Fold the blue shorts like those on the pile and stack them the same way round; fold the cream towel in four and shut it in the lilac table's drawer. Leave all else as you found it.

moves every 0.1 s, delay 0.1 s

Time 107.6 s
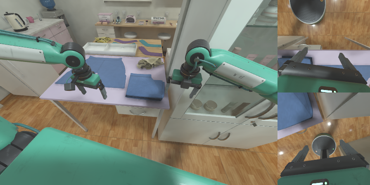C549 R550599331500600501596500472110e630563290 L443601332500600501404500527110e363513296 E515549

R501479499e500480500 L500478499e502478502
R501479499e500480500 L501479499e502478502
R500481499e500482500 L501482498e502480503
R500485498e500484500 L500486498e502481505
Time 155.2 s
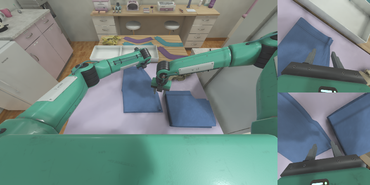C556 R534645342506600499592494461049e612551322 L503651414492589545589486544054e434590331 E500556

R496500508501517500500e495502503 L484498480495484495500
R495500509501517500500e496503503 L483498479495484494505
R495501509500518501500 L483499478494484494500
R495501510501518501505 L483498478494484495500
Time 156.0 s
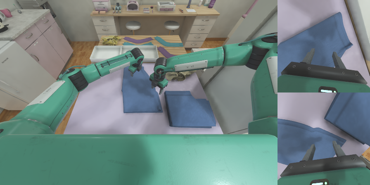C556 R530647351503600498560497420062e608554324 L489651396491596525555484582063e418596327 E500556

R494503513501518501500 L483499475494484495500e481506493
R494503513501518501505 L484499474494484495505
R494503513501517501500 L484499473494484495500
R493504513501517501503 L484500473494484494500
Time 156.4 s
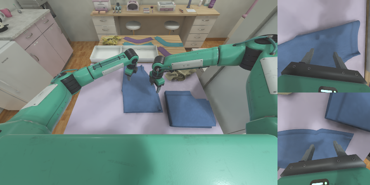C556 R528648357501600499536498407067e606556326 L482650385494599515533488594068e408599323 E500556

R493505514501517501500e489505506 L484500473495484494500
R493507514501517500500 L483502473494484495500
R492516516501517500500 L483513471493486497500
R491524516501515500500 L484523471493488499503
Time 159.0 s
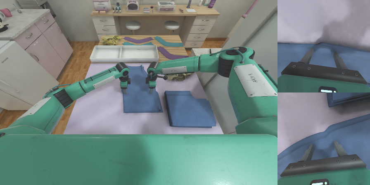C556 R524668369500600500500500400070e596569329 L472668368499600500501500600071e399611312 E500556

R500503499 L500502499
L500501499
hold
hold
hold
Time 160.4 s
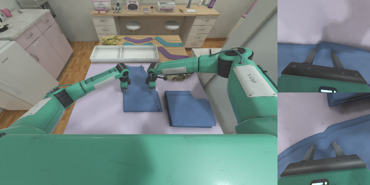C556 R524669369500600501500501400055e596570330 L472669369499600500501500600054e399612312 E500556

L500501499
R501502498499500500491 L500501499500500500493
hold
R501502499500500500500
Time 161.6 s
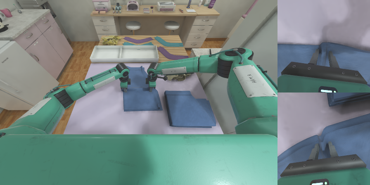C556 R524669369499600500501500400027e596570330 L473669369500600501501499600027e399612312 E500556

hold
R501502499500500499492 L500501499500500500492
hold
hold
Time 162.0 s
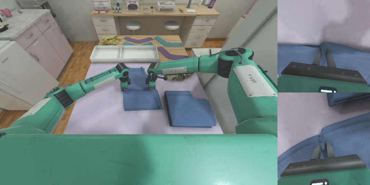C556 R523669369500600500501500400020e596570330 L473669369500600501501499600020e399612312 E500556

R501503499500500500492 L500502499499500500492
hold
L500501499500500500500
R501503499500500500493 L500501499500500500493
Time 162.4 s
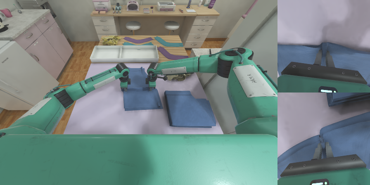C556 R523669369500600500501500400014e596570330 L473669369500600500501500600014e399612312 E500556

R501503499500500500493 L500502499500500500493
R501502499500500500495 L500501499500500500494
R501502499500500500495 L500501499500500500494
L500502500500500500495
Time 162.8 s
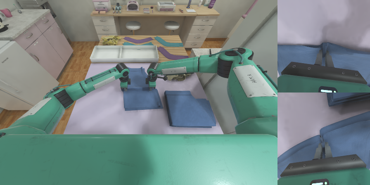C556 R523669369499600500501500400009e596570330 L473669369500600500501500600011e399612312 E500556

hold
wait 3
R501497499 L500496499
R501492499 L500490499
R501484499 L500483499
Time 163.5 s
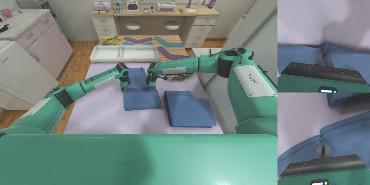C556 R524668369499600500501500400009e596569329 L473668368500600500501500600011e399611312 E500556

R501477499e502484501 L500477499
R500470498e502482501 L500470499e498487508
R500466499 L500466499
R500464499 L500464499
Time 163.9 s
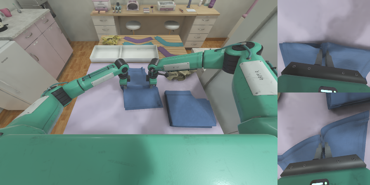C556 R524657369499600500501500400009e599561329 L473657368500600501501499600011e397606314 E500556

R501467499 L500468499
R500479499 L499479499
R500492499
L500499499
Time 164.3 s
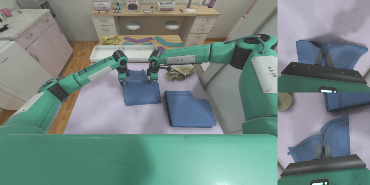C556 R524647369499600500501500400009e600557328 L472646368500600500501500600011e396603316 E500556

hold
hold
L500499499
hold
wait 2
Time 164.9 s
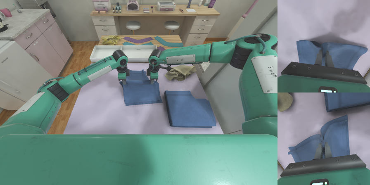C556 R524647369499600500501500400009e601557328 L473647368500600500501500600011e397603316 E500556

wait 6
R500487499502501500500 L500487499502500500500
R500474499504501500500 L500474499504500500500
R500468499505500500500 L500468499505500500500
R501468499505500500500 L500469499505500500500
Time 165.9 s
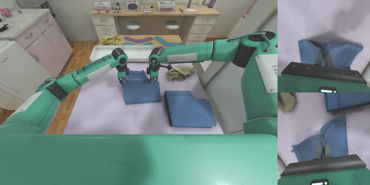C556 R524640369499600504500504400009e603552327 L473640368500600504500496600011e395600316 E500556

R501469500504500500500 L500469500505500500500
R500469500504500499500e502481497 L500469500505500500500
R500469500505500499500e502480497 L500469499504500501500e495476508
R500469500505500500500e503482496 L499469499505500500500e493471509
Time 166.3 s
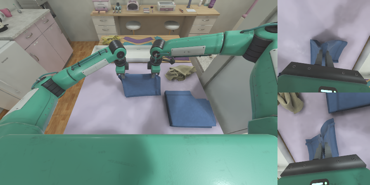C556 R524627369500599511501511401009e605543325 L473627368500599511501489599011e394593319 E500556

R500469500505500500500 L500469500505500500500e495479506
R500469500506501500500 L500470500505500500500e496478506
R500469500507501500500 L500469500506500500500e495472506
R501469501508500500500 L500469501508500500500e494476504
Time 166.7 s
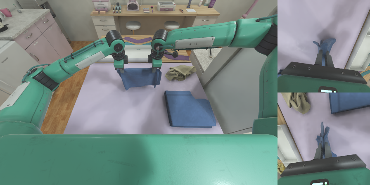C556 R524614369500598519500519402009e607536322 L473614369500598519500481598011e391582321 E500556

R501468501508500500500 L500468500509500500500
R500469500508500500500 L500469500508500500495
R500468501509500500500 L500468501508500500495
R500469501509500500500 L500469501509500500495e496478502
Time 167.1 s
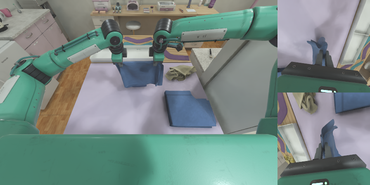C556 R524601370499595531500531405008e609529319 L473601370500595531500469595009e390575323 E500556

R500469501509500500500 L500468501509500500500e495469502
R500470501508500500500 L500470501508500500500
R501481500505500500500 L500481500
R501493500 L500493499502500500500
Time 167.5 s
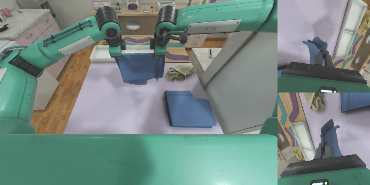C556 R524588371499591542500542409008e611523317 L473588371500591542500458591009e388566323 E500556

hold
hold
hold
R500498497
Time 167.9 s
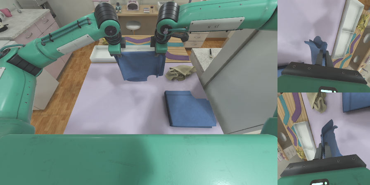C556 R524588371499591542500542409008e611524316 L473588370500591543500457591009e388566323 E500556

R500498497
R500498497 L500499498
hold
hold
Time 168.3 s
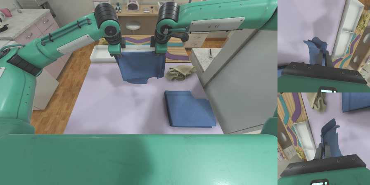C556 R524588371499591542500542409008e611523316 L473588370500591543500457591009e388566323 E500556

hold
L499498498
hold
hold
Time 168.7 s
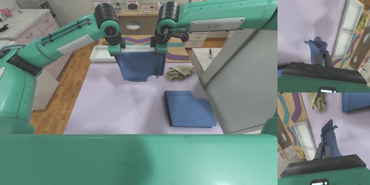C556 R524588371499591542500542409008e611523316 L473588370500591543500457591009e388566323 E500556

hold
hold
hold
hold
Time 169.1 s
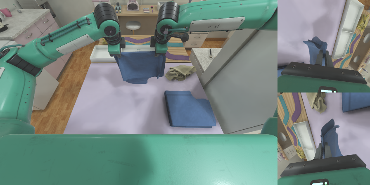C556 R524588371499591542500542409008e611523316 L473588370500591542500458591009e388566323 E500556

hold
hold
hold
hold
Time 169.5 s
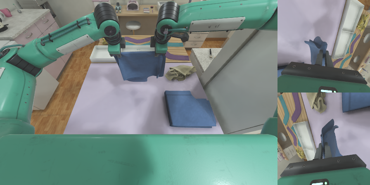C556 R524588371499591542500542409008e611523316 L473588370500591543500457591009e388566323 E500556

hold
hold
hold
hold
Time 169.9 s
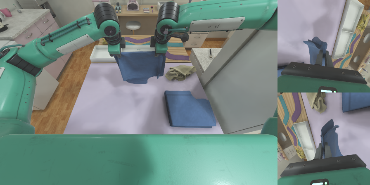C556 R524588371499591542500542409008e611523316 L473588370500591543500458591009e388566323 E500556

hold
hold
hold
hold
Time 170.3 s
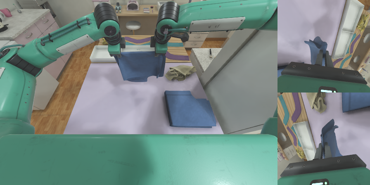C556 R524588371499591542500542409008e611523316 L473588370500591543500457591009e388566323 E500556

hold
hold
hold
hold
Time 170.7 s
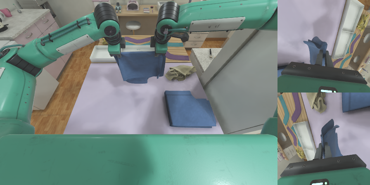C556 R524588371499591542500542409008e611523316 L473588370500591542500458591009e388566323 E500556

hold
hold
hold
hold
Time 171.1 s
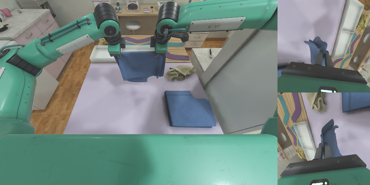C556 R524588371499591542500542409008e611523316 L473588370500591543500457591009e388566323 E500556

hold
hold
hold
hold
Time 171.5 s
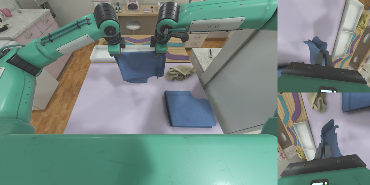C556 R524588371499591542500542409008e611523316 L473588370500591543500457591009e388566323 E500556

hold
hold
hold
hold
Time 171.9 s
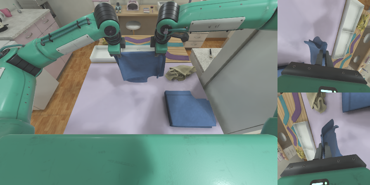C556 R524588371499591542500542409008e611523316 L473588370500591543500457591009e388566323 E500556

hold
hold
B497500500
B486500500
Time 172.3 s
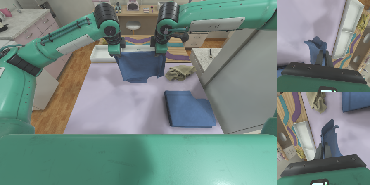C556 R524588371499591542500542409008e611523316 L473588370500591542500458591009e388566323 E500556

B470500500
B456501500
B448501500
B447500499
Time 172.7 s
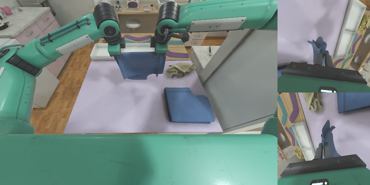C557 R524588369499591542500542409008e611523311 L473588369500591542500458591009e387566318 E500556

B452500499
B463500500
B479500500
B492500497
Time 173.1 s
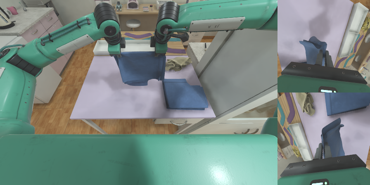C556 R524587372499591542500542409008e611524318 L473587371500590543500457590009e388566325 E500556

B495499486
B489498470
B481497454
B476496442
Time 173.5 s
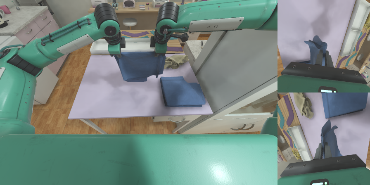C557 R524589370500591541501541409008e614523310 L473589370500591542500458591009e391566322 E500556

B472496435
B471496432
B472496433
B476496439
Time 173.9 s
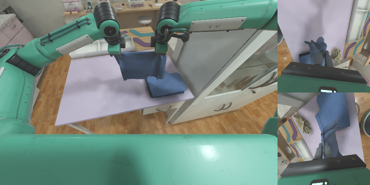C556 R524587371499591542501542409008e613523312 L472587370500590543500457590009e390566325 E500556

B480497449
B485498463
B492499479
hold
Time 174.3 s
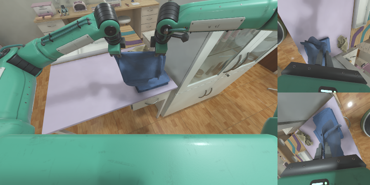C556 R524588371499591542500542409008e610524316 L472587371500590543500457590009e387566324 E500556

R497500501500501499500
R498500500
hold
hold
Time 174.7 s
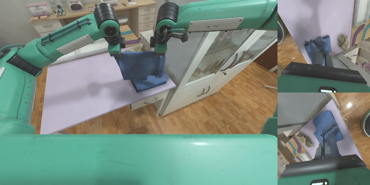C557 R524588371500591542500542409008e611523316 L473588370500591542500458591009e388566322 E500556

hold
hold
hold
hold
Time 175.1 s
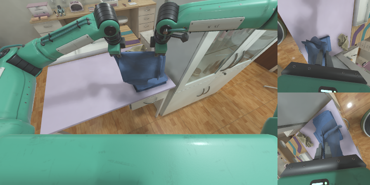C556 R524588371500591542500542409008e610523317 L472588370500590543500457590009e388566323 E500556

hold
hold
hold
hold
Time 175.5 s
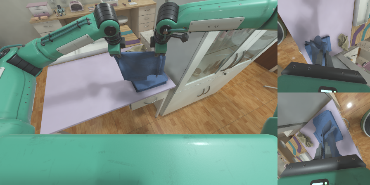C556 R524588371500591542500542409008e610523316 L473588370500591543500457591009e388566323 E500556

hold
hold
hold
hold
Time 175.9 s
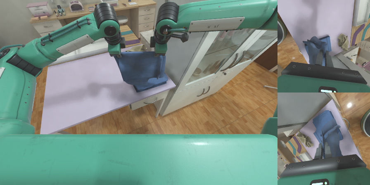C556 R524588371500591542500542409008e610523316 L473588370500591543500457591009e388566323 E500556

hold
hold
hold
hold
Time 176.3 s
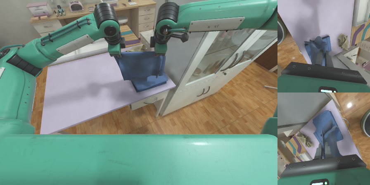C556 R524588371500591542500542409008e610523316 L473588370500591543500457591009e388566323 E500556

hold
hold
hold
hold
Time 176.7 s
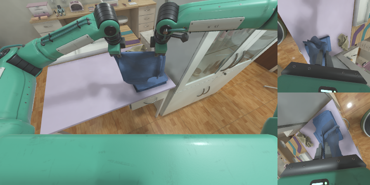C556 R524588371500591542500542409008e610523316 L473588370500591543500457591009e388566323 E500556

hold
hold
hold
hold
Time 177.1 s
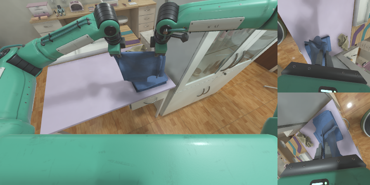C556 R524588371500591542500542409008e610523316 L473588370500591543500457591009e388566323 E500556

hold
hold
hold
hold
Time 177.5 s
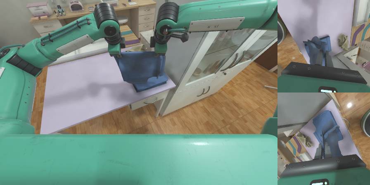C556 R524588371500591542500542409008e610523316 L473588370500591543500457591009e388566323 E500556

hold
hold
hold
hold
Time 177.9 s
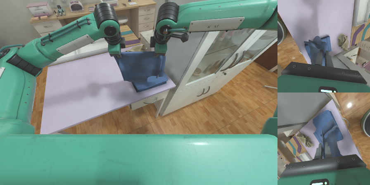C556 R524588371500591542500542409008e610523316 L473588370500591543500457591009e388566323 E500556

hold
hold
hold
hold
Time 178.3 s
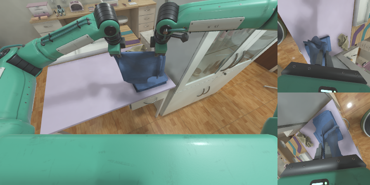C556 R524588371500591542500542409008e610523316 L473588370500591543500457591009e388566323 E500556

hold
hold
hold
hold
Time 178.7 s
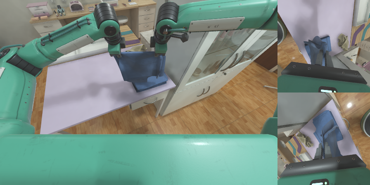C556 R524588371500591542500542409008e610523316 L473588370500591543500457591009e388566323 E500556

hold
hold
hold
hold
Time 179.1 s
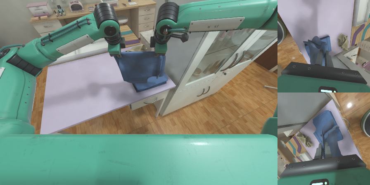C556 R524588371500591542500542409008e610523316 L473588370500591543500457591009e388566323 E500556

hold
hold
hold
hold
